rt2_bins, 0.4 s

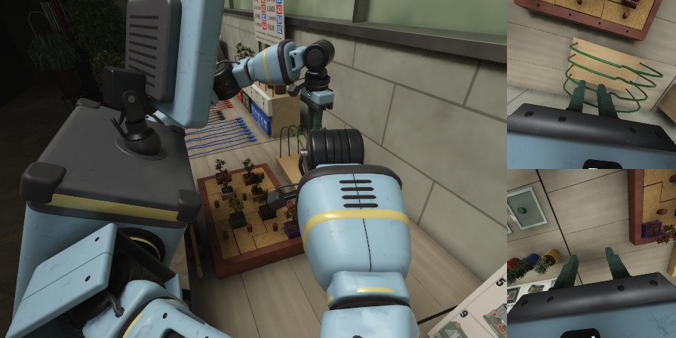R 416 -240 191, 0 0 -100, 2 100 0, 51. L 602 140 239, -1 0 -100, 1 100 0, 23. Base. Camera 224 -520 601, 21 80 -56, 95 -30 -8

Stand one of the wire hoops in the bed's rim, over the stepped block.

0 128 128 128 128 128 128 137 128 128 128 128 128 128 203 128 127 128
